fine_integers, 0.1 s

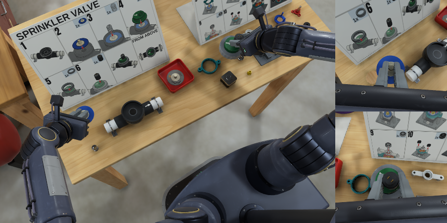R 470 -279 97, 64 6 -76, 10 -100 0, 27. L 510 283 111, 43 -46 -78, -73 -68 0, 10. Base. Camera 135 213 936, 28 -18 -94, -54 -84 0
47035,-27936,9721,-29167,-1427,-10686,2736,50999,28310,11085,25118,-10887,8920,1034,0,0,0

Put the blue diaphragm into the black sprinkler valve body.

47034,-27928,9757,-29157,-1425,-10688,7,48955,23426,11113,24783,-11387,8788,36,0,2,1
